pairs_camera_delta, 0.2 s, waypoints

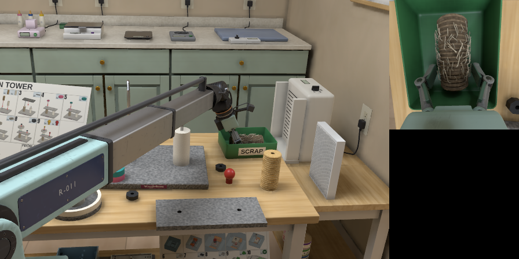R 163 55 1557, 39 82 42, 15 40 -91, 75. Base. Camera 1405, 3 -92 -39

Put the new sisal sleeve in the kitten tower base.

position x=+1 y=-17 z=-7 | base forward=+0 left=+0 turn_left=+0.0
